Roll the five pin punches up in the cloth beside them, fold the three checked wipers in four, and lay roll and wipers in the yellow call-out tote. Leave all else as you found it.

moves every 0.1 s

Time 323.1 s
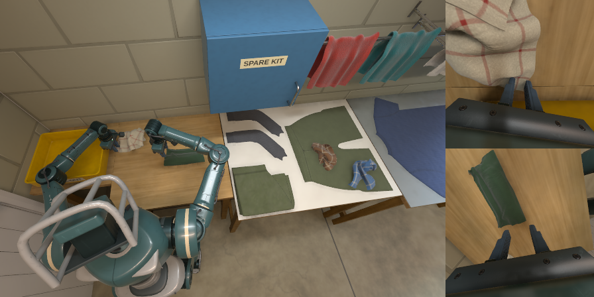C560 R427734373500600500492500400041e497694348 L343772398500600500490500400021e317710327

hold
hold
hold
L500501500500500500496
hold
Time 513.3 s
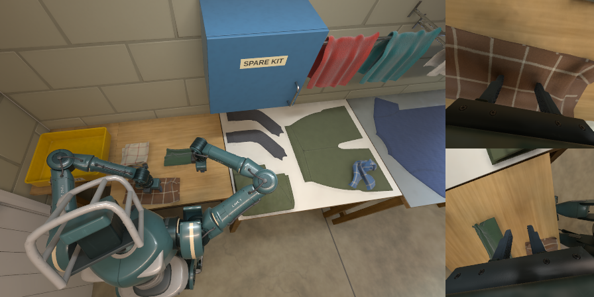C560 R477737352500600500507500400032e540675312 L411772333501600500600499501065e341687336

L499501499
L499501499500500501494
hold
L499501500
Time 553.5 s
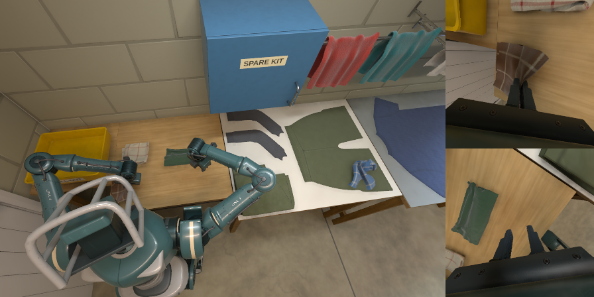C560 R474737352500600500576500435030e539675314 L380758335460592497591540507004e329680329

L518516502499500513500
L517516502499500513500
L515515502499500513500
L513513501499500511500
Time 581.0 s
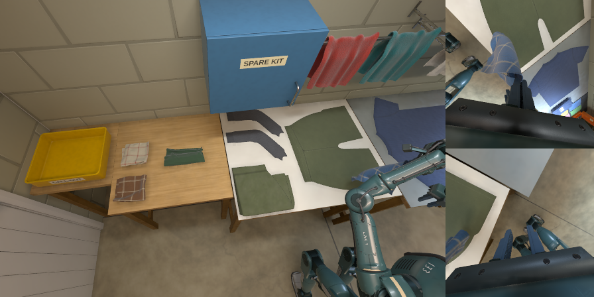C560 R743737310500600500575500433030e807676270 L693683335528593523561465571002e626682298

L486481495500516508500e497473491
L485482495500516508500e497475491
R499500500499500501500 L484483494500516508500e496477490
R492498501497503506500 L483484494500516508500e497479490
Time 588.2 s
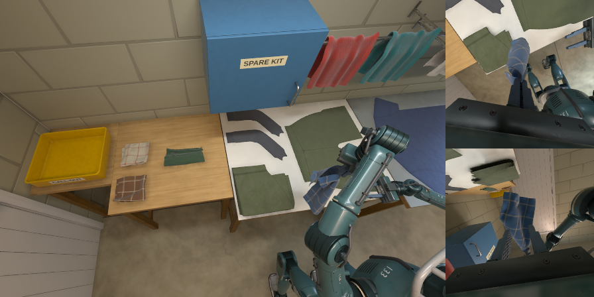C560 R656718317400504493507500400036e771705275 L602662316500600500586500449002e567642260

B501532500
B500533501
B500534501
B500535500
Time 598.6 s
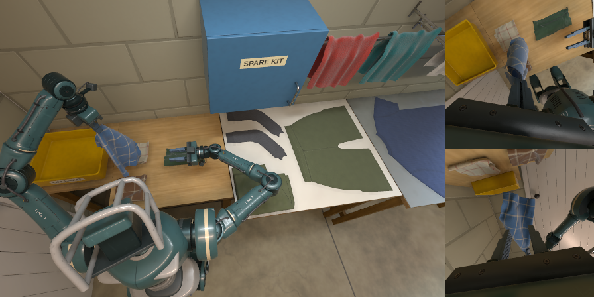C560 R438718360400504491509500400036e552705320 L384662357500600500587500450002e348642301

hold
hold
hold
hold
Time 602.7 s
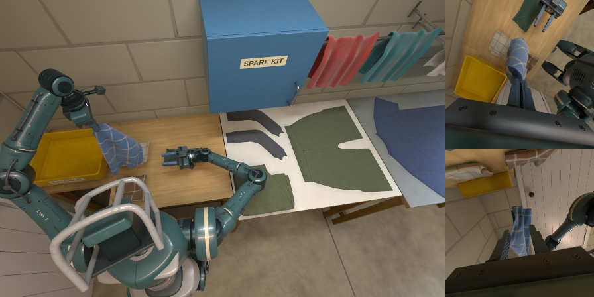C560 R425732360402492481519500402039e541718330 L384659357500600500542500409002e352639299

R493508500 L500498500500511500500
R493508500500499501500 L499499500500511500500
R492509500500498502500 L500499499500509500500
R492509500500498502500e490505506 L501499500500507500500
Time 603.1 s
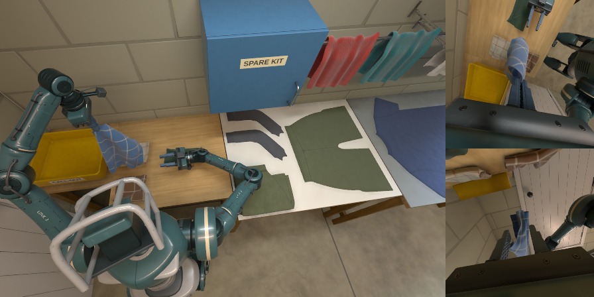C560 R422735360403490479521500402039e537722332 L384658357500600500530500404002e353639299

R493508500500498502500 L500499500500505500500
R493507500 L500499500500503500500
R495504500499499501500
hold
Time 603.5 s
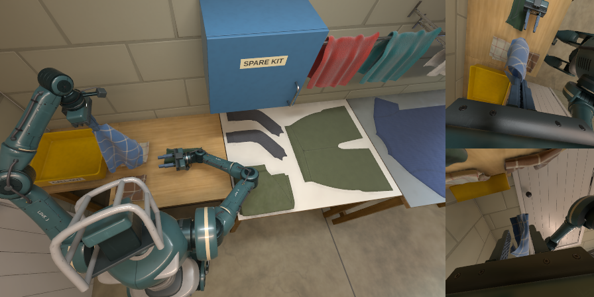C560 R419738360403488477523500403039e533724334 L384658357500600500525500403002e353638298

hold
hold
hold
hold
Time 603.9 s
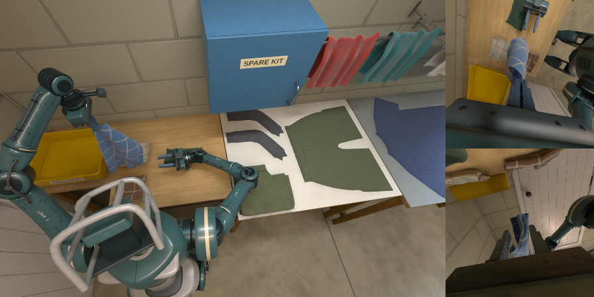C560 R419738360404488477523500403039e533724334 L384658357500600500525500403002e353638298

R501500500
hold
hold
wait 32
R494499499
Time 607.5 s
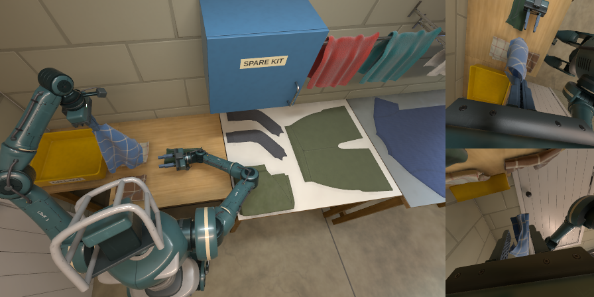C560 R419738360404488477523500403039e534724334 L384658357500600500525500403002e353638298

R489498499500498501500
R487497498
R487498499500498501500
R487498498500497501500
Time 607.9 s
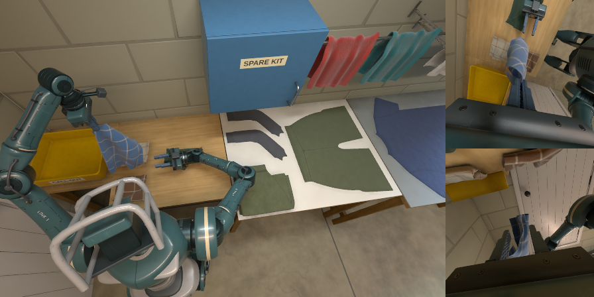C560 R414737359404486474526500403039e529725336 L384658357500600500525500403002e353638298

R487498499499497501500
R487497499499498501500
R488497499500498501500
R493498499500499501500
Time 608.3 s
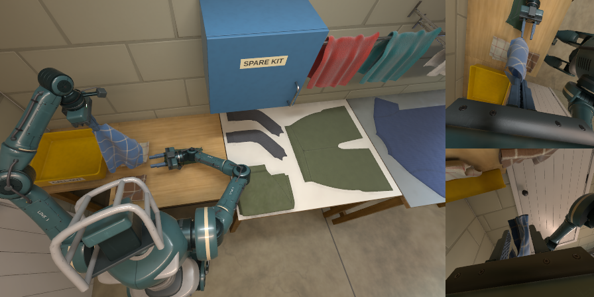C560 R409736359406485471530500405039e524726339 L384658357500600500525500403002e353638298

R497499499
hold
hold
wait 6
R498500500502495503500
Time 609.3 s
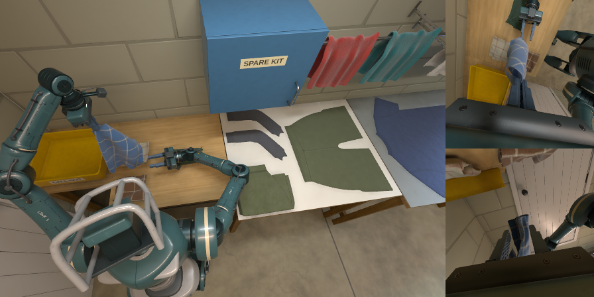C560 R408736359406484470530500405039e523726339 L384658357500600500525500403002e353638298

R496499500505490505500
R494499500506487506500
R494499500506487506500e471499510
R494500500505488506500e470499509
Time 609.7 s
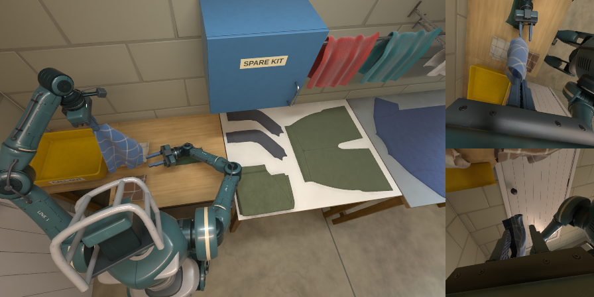C560 R406735359413480455544509411039e513727343 L384658358500600500525500403002e353638298

R494499499505489505500 L500500500500501499500
R490498495503493503500
R486496491
R485496489
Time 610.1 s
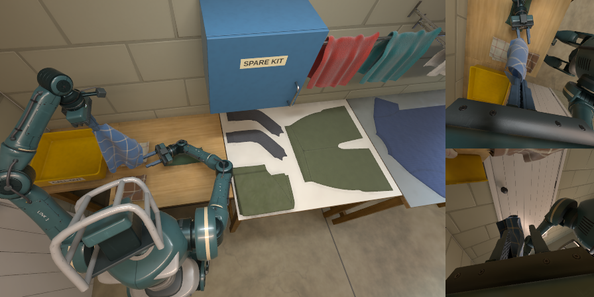C560 R401734357421478443554517418039e504727345 L384658358500600500524500403002e353638298

R486496489
R491498493
hold
hold
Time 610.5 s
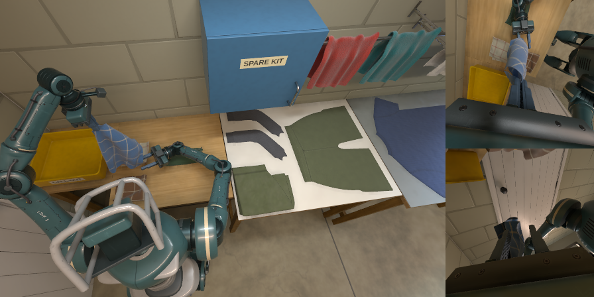C560 R397733354421478443554517418039e502728345 L384658358500600500524500403002e353638298

R501500500500500500490
hold
hold
hold
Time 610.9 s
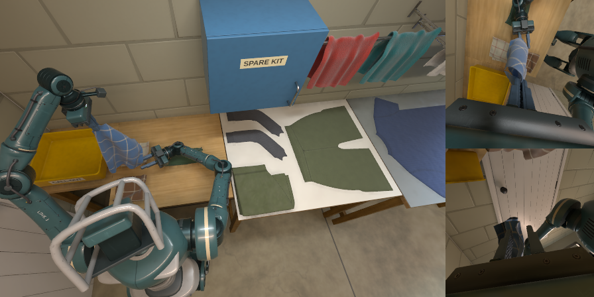C560 R398733354421478443554517418029e503728345 L384658358500600500524500403002e353638298

R500500501500500500492
hold
hold
R500500499500500500491
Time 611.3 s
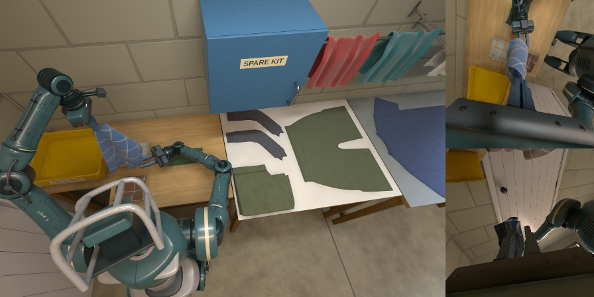C560 R398733354421478443554517418021e502728345 L384658358500600500524500403002e353638298

hold
R500500500
R500500501500500500495
hold
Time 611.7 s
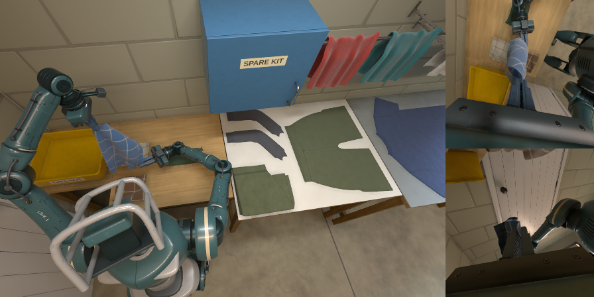C560 R398733354421478443554517418005e502728345 L384658358500600500524500403002e353638298

R500500500500500500497
hold
hold
hold
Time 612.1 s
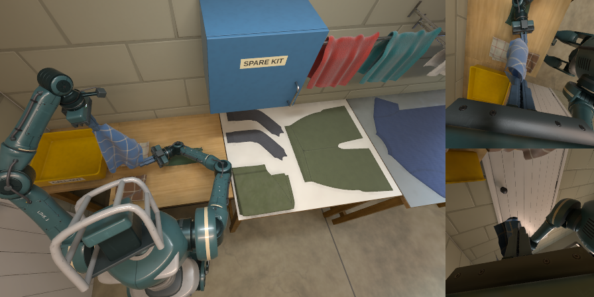C560 R398733354421478443554517418002e502728345 L384658358500600500524500403002e353638298

hold
hold
hold
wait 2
R509496501501501497500 L501500501500497500500
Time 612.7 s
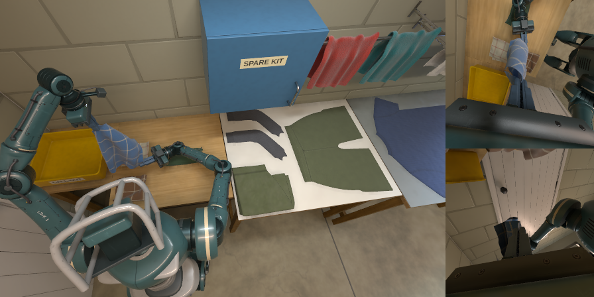C560 R398733354421478443554517418002e502728345 L384658358500600500525500403002e353638298

R518493503502502493500 L503500502499493499500
R523490504503503491500 L504500502498492498500
R525489504503503491500e529474499 L504500502498491498500
R526488505503503490500 L504500503498490498500
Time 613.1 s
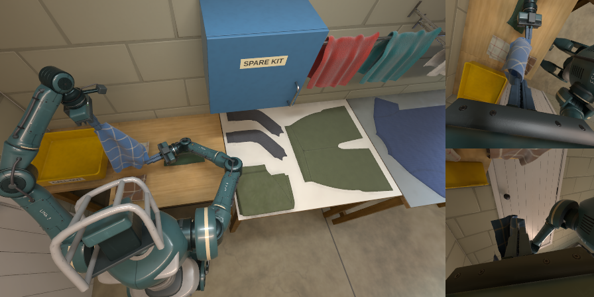C560 R408729356416492447552513416002e515719345 L386658358503600497538496407002e355638299

R528486505503503488500 L504500503498489498500
R529484506503503487500 L505500503497488498500e512497500
R530482505504503487500 L505500503497487498500e512497500
R530480505504504486500 L505500504497487497500e508499502
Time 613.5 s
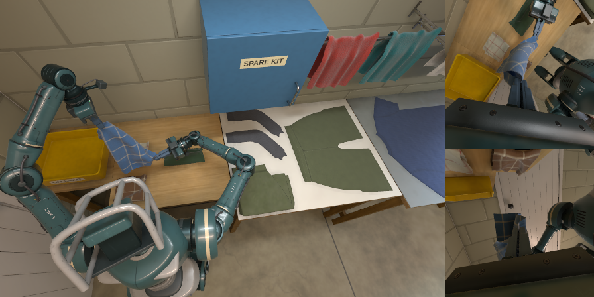C560 R422721358413511451550507413002e527706341 L388658360507600494554491416002e359637300

R530478506504504485500 L505501504497486497500e505501504
R530477506504504485500 L506501503497485497500e503502505
R529476506504505484500 L506501503497485497500e501504505
R528474506504505484500 L505501503497485497500e498505506
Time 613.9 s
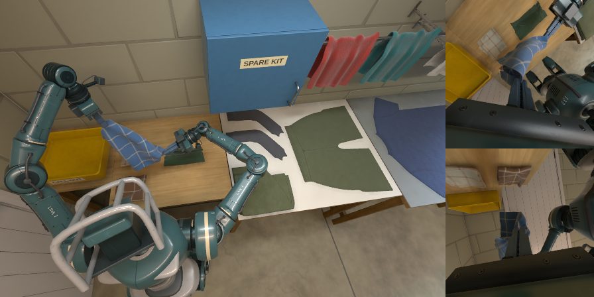C560 R435711361415534459544501410002e537690334 L391659361514599492571485431002e361638302

R527473506504505483500 L506502503497484497500e496505507
R526473506504505483500 L506503504497484497500e494505506
R524473506505505483500 L506503503497484497500e494505506
R522472506505505483500 L506504503497484497500e493505505
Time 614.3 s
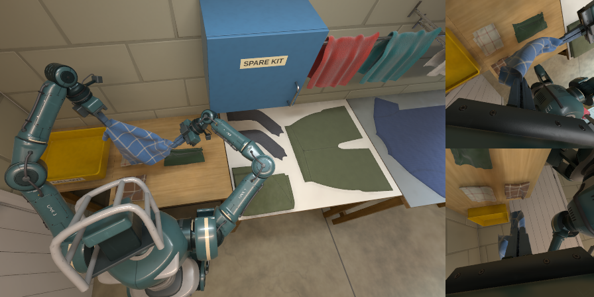C560 R446699363424557468537497407002e539676327 L393660363520598491585478451002e359641305

R521472505504505483500 L506504503497484497500e492506504
R519473505504505483500 L506505503496484496500e490506504
R516473505504505483500 L506506502496484496500e489505503
R514474504505505483500 L506507502497484497500e489506502
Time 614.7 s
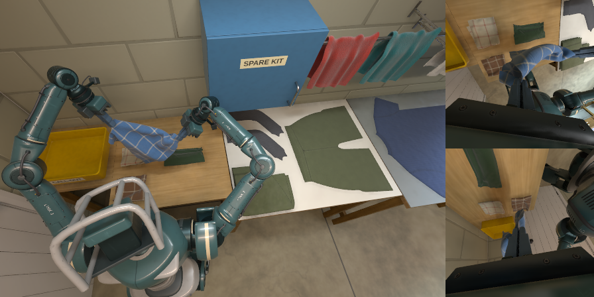C560 R454687365439576477528494404002e536664323 L396662364528596492592471474002e355643306

R513475504505504484500 L506507502497484497500e489506502
R511476504504505484500 L506507502497484497500e488507502
R509478504504505484500 L506508502497485497500e487506501
R507479503504505484500 L506509502497485497500e488505499
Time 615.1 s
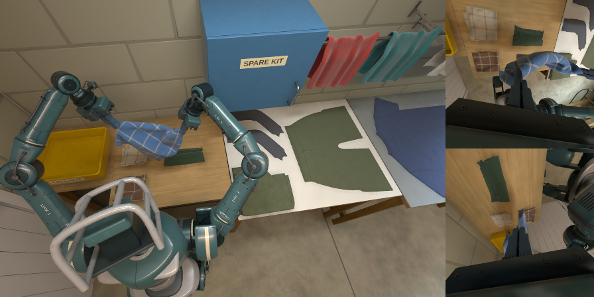C560 R459676367458590486520495402002e528654320 L399666365534594494594466498002e349646307

R506481503504504485500 L506509501497486497500e489505499
R504483503504504486500 L505510501497486497500e488507500
R503484502504504486500 L505510501497487497500e489506499
R501486502504504487500 L505510501498488498500e490506500
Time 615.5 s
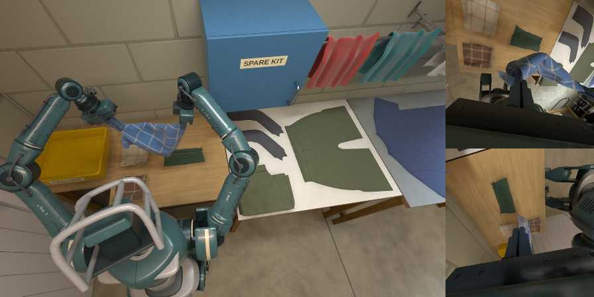C560 R460669368478597494513497401002e518646318 L401670365538592497591463519002e345648307

R501488502503504488500 L504509500498488498500e489507501
R500490502503504489500 L504509500498489498500e490506500
R499491501503503490500 L504509501498490498500e491506500
R499493501502503491500 L504509501498491498500e492507501
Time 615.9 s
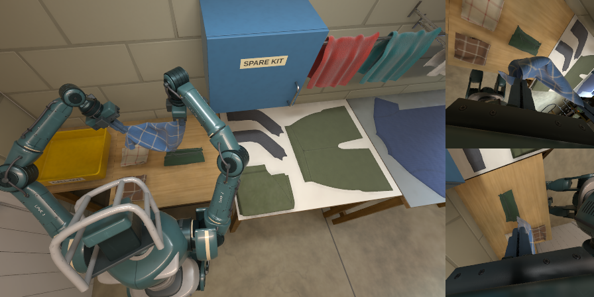C560 R460664368494600499508499400002e509641317 L403674365541591501585461534002e340651307

R499494501502503492500 L503508500498493499511e493506501
L501505500499496499500e496504500
hold
R500500500500500500500
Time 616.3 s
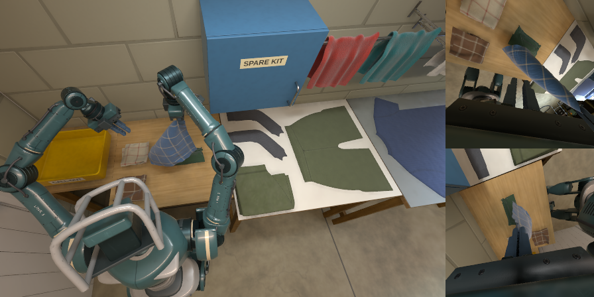C560 R460663369500600500506500400002e504640317 L404676365542591502583460539013e338653307

L500499500500500500513
L499500500
hold
hold
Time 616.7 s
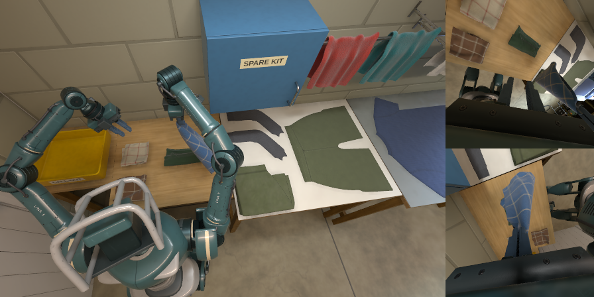C560 R460663369500600500506500400002e504640317 L403676365542591502583460539026e338653307

L500501500500500500514
hold
L499500500
hold
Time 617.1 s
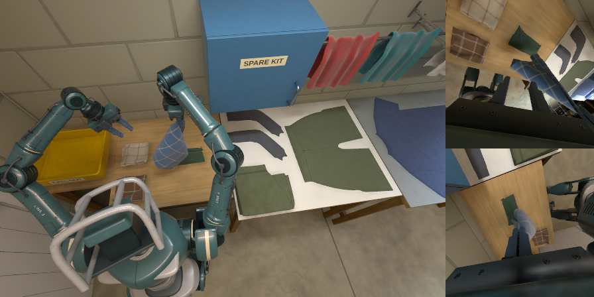C560 R460663369500600500506500400002e504640317 L403676365542591502583460539040e338653307

L499500500500499500500
L497502499498495496500
L495505498495490493500e484511498
L494506498494488491500e481515499
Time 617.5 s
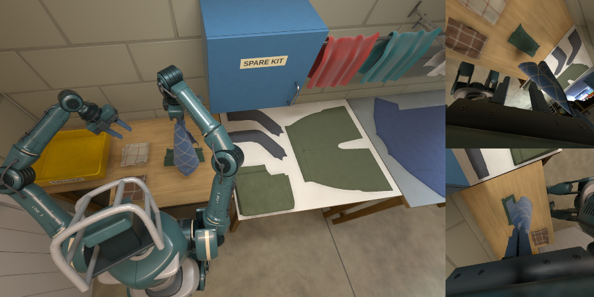C560 R460663369500600500506500400002e504640317 L402677365548587502575457549040e335655306

L494505499494488491500e482515497
L494505499493488491500e483515496
L494505499493488491500e482517496
L493506499494488491500
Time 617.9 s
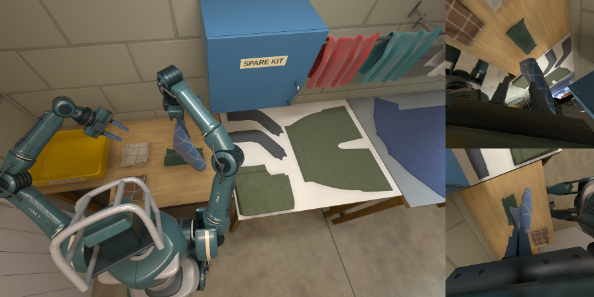C560 R460663369500600500506500400002e504640317 L399679365560580504558453566040e327662305

L494506499494489492500
L497503499496493495500
hold
L500500500
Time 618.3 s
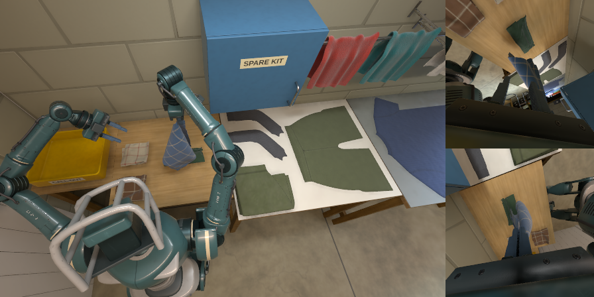C560 R460663369500600500506500400002e504640317 L398681364564577506549453573040e323665303

hold
hold
hold
hold
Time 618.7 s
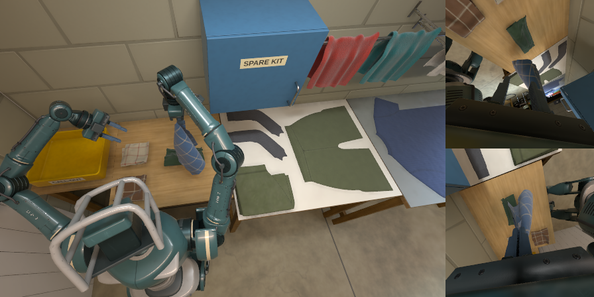C560 R460663369500600500506500400002e504640317 L398681364564577506550453573040e323665303

L500499499
hold
hold
hold
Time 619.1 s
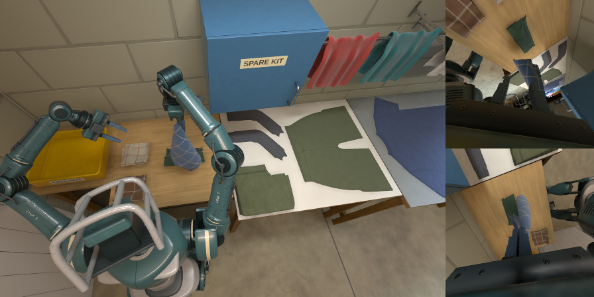C560 R460663369500600500506500400002e504640317 L398680364564577506550453573040e323665303

hold
hold
hold
hold
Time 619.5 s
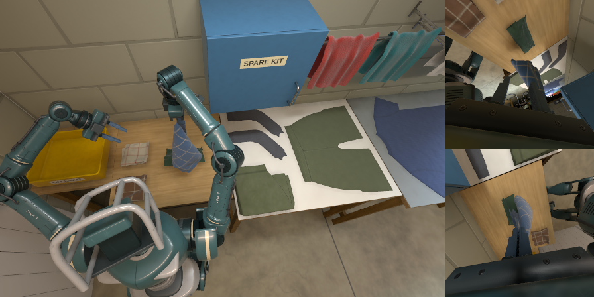C560 R460663369500600500506500400002e504640317 L398680364564577506550453573040e322665303

hold
hold
hold
R500500500500496500500 L503506501498499497500
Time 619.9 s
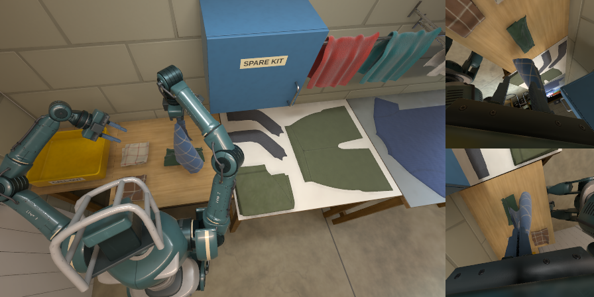C560 R460663369500600500507500400002e504640317 L398681364564576506549453573040e322665303

R500500500500493500500 L506511502495498494500e496513505
R500500501500491500500 L506513502494498494500e496517508
R500500501500489500500 L507513501494499494500e496516507
R501500500500488500500 L507512501494498493500e496516507
